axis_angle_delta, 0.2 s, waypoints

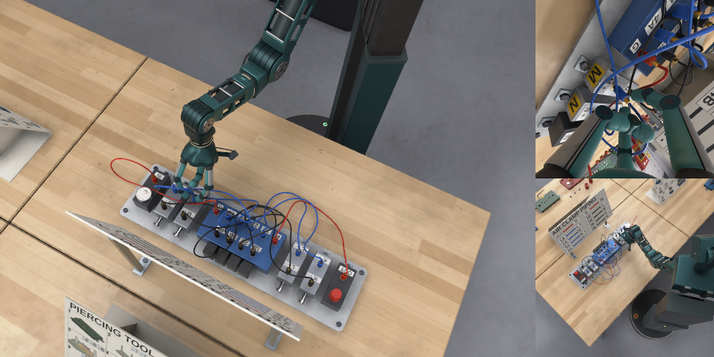R 425 446 91, 21 65 -73, 22 69 68, 29, tips 0 29 107, 17 10 152, -17 10 152. Base. Camera 272 968 1233, -4 -44 -90, -100 4 2

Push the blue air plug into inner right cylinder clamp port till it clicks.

position: 0.0 0.0 0.0; gripper: 1.5; thumb: 0.0 0.0 0.0; index: -1.0 -0.6 -0.2; middle: 1.0 -0.6 -0.1
base: 0.0 0.0 0.0
